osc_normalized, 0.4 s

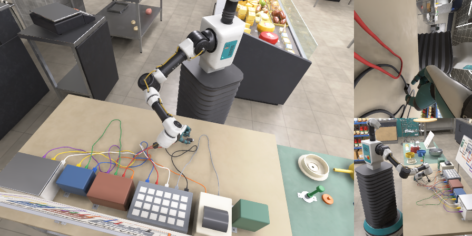R 309 -358 23, 32 64 -70, -89 45 0, 18, tips 15 24 124, 15 71 126, 7 43 74, -10 40 67, -21 39 60. Base. Camera 797 -763 910, -55 36 -75, 47 88 7

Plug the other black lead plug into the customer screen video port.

[0.001, 0.011, -0.059, 0.000, 0.000, 0.000, 0.61, 0.000, 0.000, 0.000, 0.000, 0.000, 0.000, 0.000, 0.000, 0.000, 0.000, 0.000, 0.000, 0.000, 0.000, 0.000, 0.000, 0.000, 0.000]
